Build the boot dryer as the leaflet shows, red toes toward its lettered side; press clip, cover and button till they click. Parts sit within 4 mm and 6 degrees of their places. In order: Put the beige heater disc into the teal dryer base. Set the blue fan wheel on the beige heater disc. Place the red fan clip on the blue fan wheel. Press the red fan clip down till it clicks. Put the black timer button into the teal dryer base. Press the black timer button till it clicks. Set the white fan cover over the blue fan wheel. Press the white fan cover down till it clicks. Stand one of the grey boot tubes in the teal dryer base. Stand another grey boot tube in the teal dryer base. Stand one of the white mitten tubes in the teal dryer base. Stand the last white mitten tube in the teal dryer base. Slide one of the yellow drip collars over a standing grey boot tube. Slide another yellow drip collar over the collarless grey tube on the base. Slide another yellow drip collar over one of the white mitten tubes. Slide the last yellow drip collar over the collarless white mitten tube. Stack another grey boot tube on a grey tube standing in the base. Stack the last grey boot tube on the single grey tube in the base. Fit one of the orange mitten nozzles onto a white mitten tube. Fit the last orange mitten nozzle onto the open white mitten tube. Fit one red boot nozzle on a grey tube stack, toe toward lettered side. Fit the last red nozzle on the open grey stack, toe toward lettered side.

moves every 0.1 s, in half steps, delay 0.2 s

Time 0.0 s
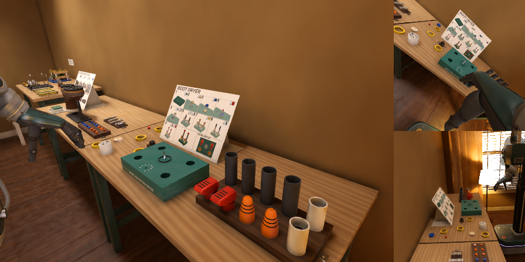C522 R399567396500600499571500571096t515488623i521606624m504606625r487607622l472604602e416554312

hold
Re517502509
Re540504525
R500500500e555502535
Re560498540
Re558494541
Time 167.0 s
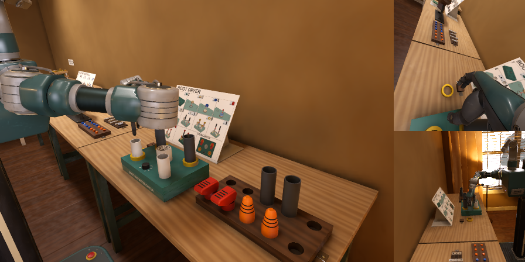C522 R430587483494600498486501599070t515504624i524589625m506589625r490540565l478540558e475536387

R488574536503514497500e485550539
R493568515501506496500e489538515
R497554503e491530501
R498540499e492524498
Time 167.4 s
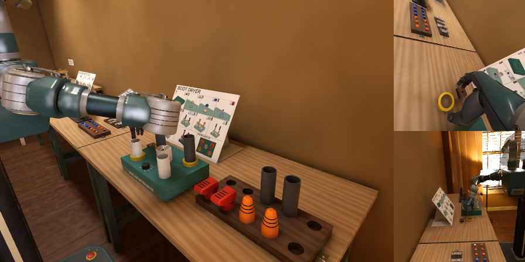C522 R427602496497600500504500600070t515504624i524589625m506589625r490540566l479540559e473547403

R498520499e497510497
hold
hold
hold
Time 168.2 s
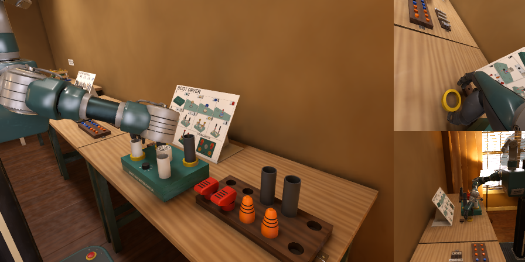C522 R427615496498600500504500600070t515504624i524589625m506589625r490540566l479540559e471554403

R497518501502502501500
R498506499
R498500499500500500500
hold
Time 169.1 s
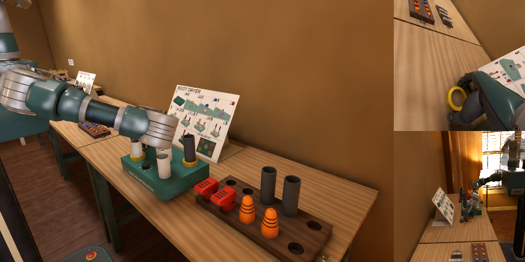C522 R426619496498600500505500600069t515505624i524588625m506588625r490540566l479540559e470557402

Rt499505500i500495500m500495500
Ri500495500m500495500
Rt500499500i500500501m500495500
R497496501t501503500i500499500m500499500
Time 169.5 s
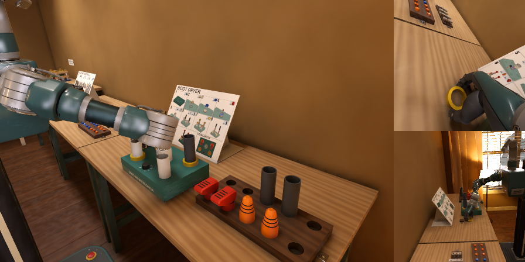C522 R426619496498600500505500600055t515511624i524581625m506581625r490540566l479540559e470557402

R497482501t501511499i499496499m500497499r500500498l500500499
R496462501t501518498i499492499m500494499r500500497l500500497
R496440499t501518498i499492499m500493498e514464502
R498422499t501518498i499490499m500491498r500500497l501500498e516454503
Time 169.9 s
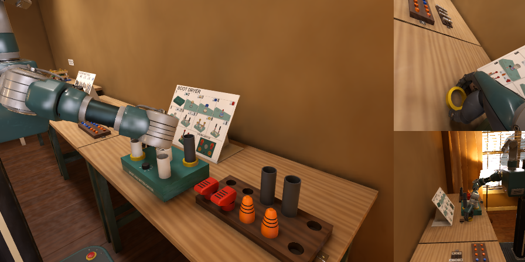C522 R426618496498600500505500600054t515512624i524580625m506580625r490540565l479540559e470556402

R502408494r500500497l501501498e516446497
R506400487500498500500l501501498
R514406469500492500500r500500497l500500498
R525418449498488499500l500500498
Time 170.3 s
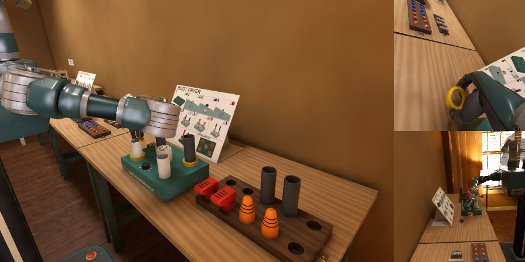C522 R427602496498600500505500600052t515513624i524579625m506580625r490540561l479540556e473547403

R537440430498486499500r500501497l500500498
R543460419500484500500
R545478411500482500500t500518498l500501498
R546488410500480500500r499501499
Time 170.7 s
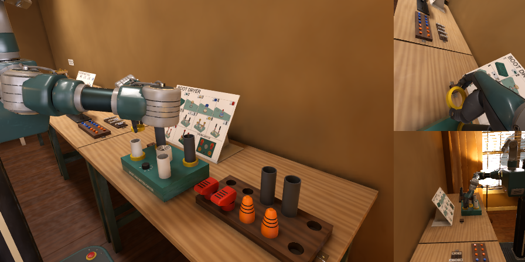C522 R434584483498600500496500600052t515513624i524579625m506580625r490541558l479540553e475534383

R547492410500480500500
R550494409498482499500
R548496408498482499500t502518497r500501499
R548496408498480499500
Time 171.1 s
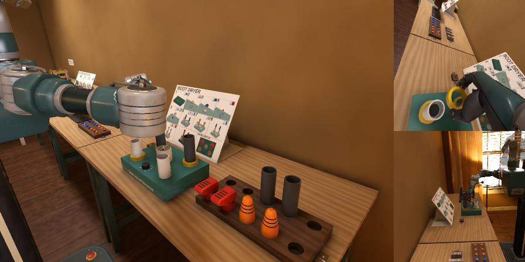C522 R443581466498600501483499599052t514513624i524579625m506580625r490542557l478541551e470531363

R548496410500480500500
R548496410499480502500
R546496414498480499500
R543498419498482499500
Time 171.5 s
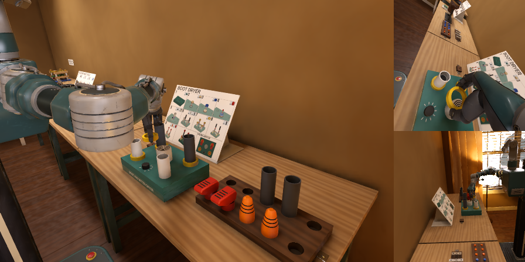C522 R454580446498600500470499595051t515513624i524579625m506580625r490543556l478541551e458527343

R535504429498486499500
R528508444500488500500
R518516462500490500500
R511518478
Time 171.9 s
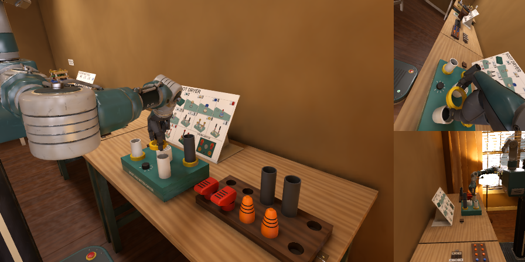C522 R464580428498600500459500591051t515513624i524579625m506580625r490543556l478541551e448524333

R505512491498498499500
hold
hold
hold
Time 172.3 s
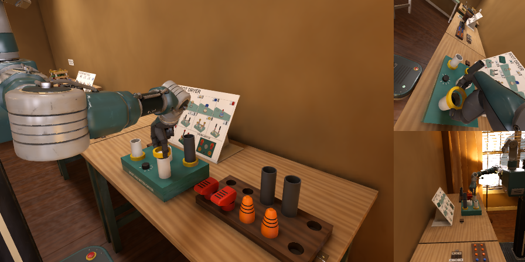C522 R467583422498600499454500589051t515513624i524579625m506580625r490543556l478541551e446523331

R496500501
R497504503501500498500
R497506501
R497508501
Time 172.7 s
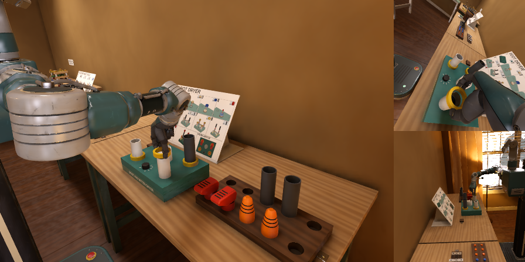C522 R467584422498600499454500589051t515513624i524579625m506580625r490543556l478541551e446523331

R497510501
R497510501
R496510499
R496508499
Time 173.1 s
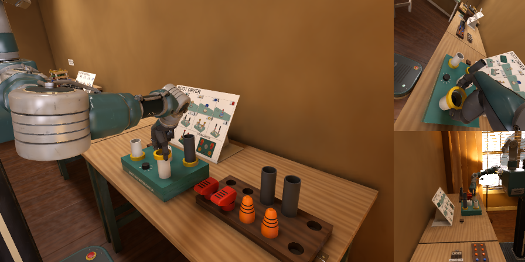C522 R467586422499600499454500589051t515513624i524579625m506580625r490543556l478541551e447524331

R497508501
R497508501
R497508501
hold
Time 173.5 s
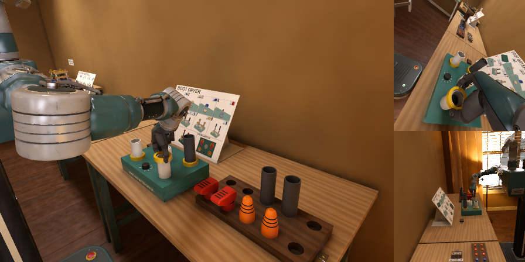C522 R467588422499600499454500589051t515513624i524579625m506580625r490543556l478541551e447524332

hold
hold
R498510499497500501500
R498524499496500505500
R499540502495500509500
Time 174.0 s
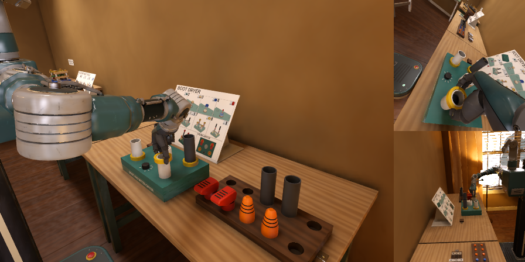C522 R467589422499600499454500589051t515513624i524579625m506580625r490543556l478541551e447524332

R499548502495500509500
R499546502495500509500
R499536502496500507500
R497526501496500505500
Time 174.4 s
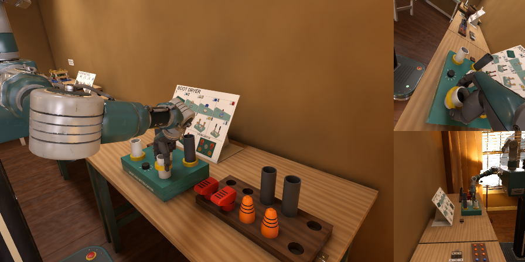C522 R467598422492600496454500589051t515513624i524579625m506580625r490543556l478541551e452526336

R497518501499500504500
R498510499
hold
hold
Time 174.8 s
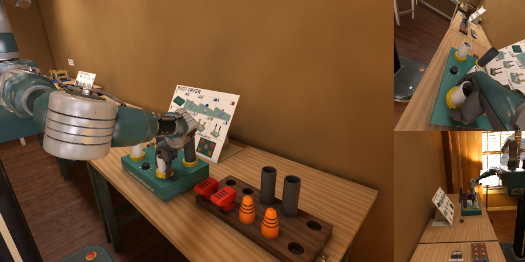C522 R467603422488599494454500589051t515513624i524579625m506580625r490543556l478541551e453528338

R497500501t501514499i500493500m499493499
R497502501t500505500i500498500m500498500
Rt500499500i500501500m500501500
R498498499t500499500
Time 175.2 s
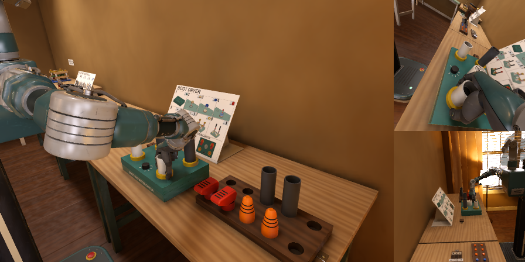C522 R467604422488599494454500589052t515513624i524579625m506580625r490543556l478541551e453528338

R498482499t500499500i500502500m500502500
R497462501t500498500i500502500m500503500
R496440501t500495500i500506500m500506500r500499501l500499501
R498422499t500493500i500508500m500507500r500497503l501498503
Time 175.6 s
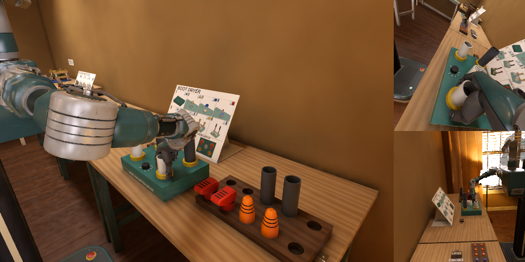C522 R468603422488599494454500589056t515511624i524581626m506581625r490543556l478541551e453527337

R501408498t500495500r500498506l500498505
R508404496498502499500
R536420486498512499500r500500503l500500502
R566444477501520498500r500500502l501500502
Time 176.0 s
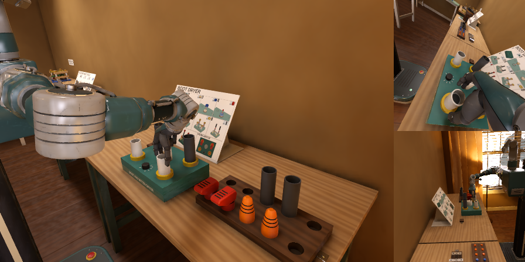C522 R468584422488599494454500589070t515504624i524589626m506589625r490540561l478539555e450524334

R586470468501524496500r500500502
R591488466499526496500r500500502
R593498465500528494500r500500502l500500502
R595502465500528494500r500500502
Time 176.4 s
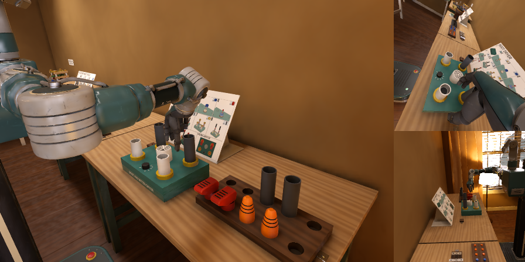C522 R483574417489599496468501595071t515504624i524589626m506589625r490540564l479539557e449524334

R595502465500526494500l500500502
R593502466500526494500
R593502465500528494500
R595502465500528494500
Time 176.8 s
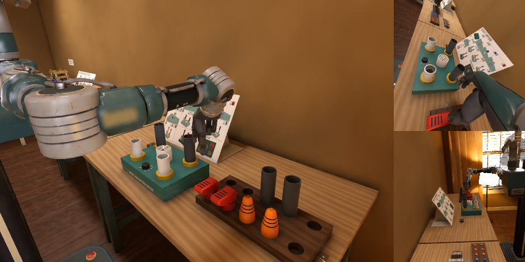C522 R502574410492600498486501599071t515504624i524589626m506589625r490540566l478539559e451524335

R595500465500528494500
R593502466500526494500
R588502467500526494500
R583504470500524494500
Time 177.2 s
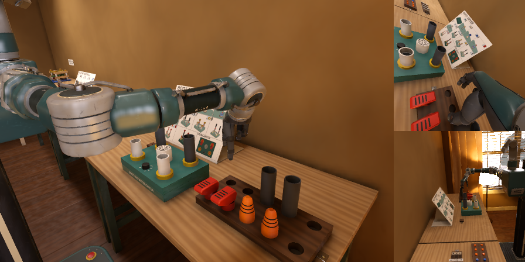C522 R523575403495600499507501600071t515504624i524589626m506589625r490540566l478539560e456526340

R571508476500520494500
R557512480498518493500
R538516487499512496500e519492527
R519518492499506497500e515484519
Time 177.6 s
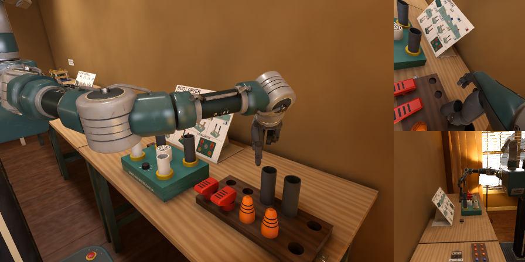C522 R542577396498600500524500597071t515504624i524589626m506589625r490540566l478539560e462529348

R507508498e508496515
R498502499e506506508
Re503504505
hold
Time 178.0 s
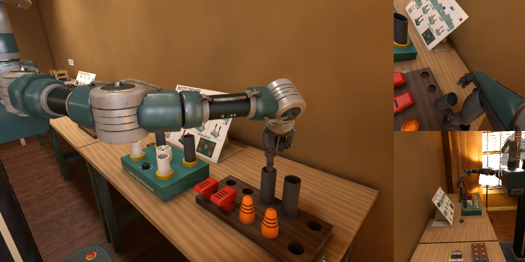C522 R548580394500600500530500595071t515504624i524589626m506589625r490540566l478539560e464528352

hold
hold
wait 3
R497510503t500505500i500496500m500495500
R497524503
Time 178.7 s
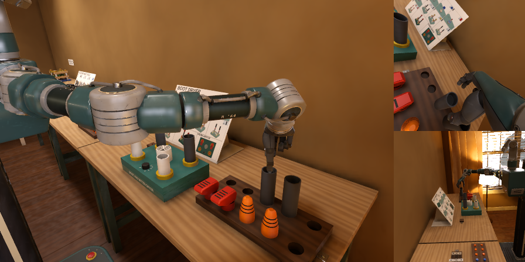C522 R548580394500600499530501595071t515504624i524589626m506589625r490540566l478539560e464528352

R497536501t500505500i500496500m500495500
R497540501t500505500i500496500m500495500
R496536501i500495500m500495500
R496526501t500504500i500495500m500495500
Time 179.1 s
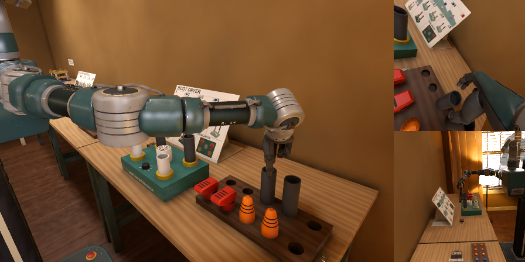C522 R548586394500600499530501595061t515509624i524585626m506584625r490540566l478539560e465529353

R496512501t500504500i500495500m500495500
Rt500504500i500495500m500496500
R496496501501502498500t500504500i500495500m500496500
Rt500504500i500494500m500496500
